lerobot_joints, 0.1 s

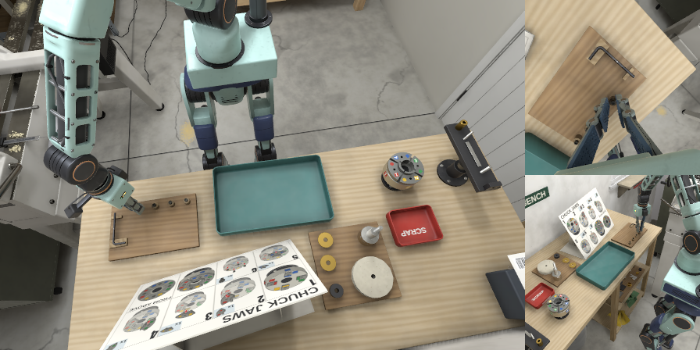R joints 31 41 -7 99 6 40 -7, 441 -304 52, -1 -1 -100, -56 -83 1, 17. Torso joints 415. Base. Camera 742 29 809, -41 5 -91, 16 99 -2
{"j1.pos": 30.6, "j2.pos": 41.2, "j3.pos": -7.3, "j4.pos": 99.3, "j5.pos": 6.4, "j6.pos": 40.1, "j7.pos": -6.9, "grip.pos": 12, "t1.pos": 415.0, "forward.pos": 0.0, "left.pos": 0.0, "turn_left.pos": 0.0}

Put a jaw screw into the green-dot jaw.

{"j1.pos": 30.7, "j2.pos": 41.8, "j3.pos": -7.2, "j4.pos": 99.4, "j5.pos": 6.5, "j6.pos": 39.3, "j7.pos": -7.0, "grip.pos": 12, "t1.pos": 415.0, "forward.pos": 0.1, "left.pos": 0.0, "turn_left.pos": 0.0}
